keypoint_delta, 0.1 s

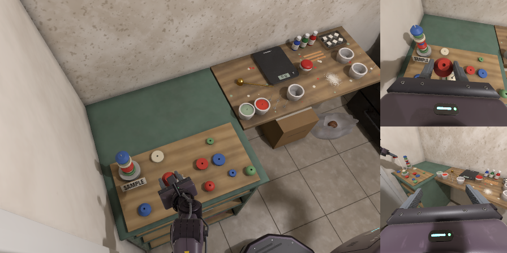R 815 906 455, -86 22 47, 47 -3 88, 110. L -69 947 300, -34 63 69, 90 0 44, 48. Base. Camera 2033, 0 88 47, 100 0 0

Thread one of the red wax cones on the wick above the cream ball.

R500500500500500501500500501 L527501515492499495509499503 B500500500
